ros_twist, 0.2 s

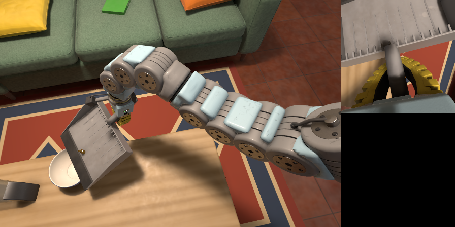R 712 -196 171, 19 15 -97, 67 -75 1, 0. Base. Camera 475 84 813, 9 -46 -89, -99 -14 -3

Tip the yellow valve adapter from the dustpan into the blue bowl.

twist: {linear: {x: 0.016, y: 0.013, z: 0.044}, angular: {x: -0.15, y: 0.16, z: 0.00}}
gripper: {position: 0.000}
cmd_vel: {linear: {x: 0.000, y: 0.000}, angular: {z: 0.00}}
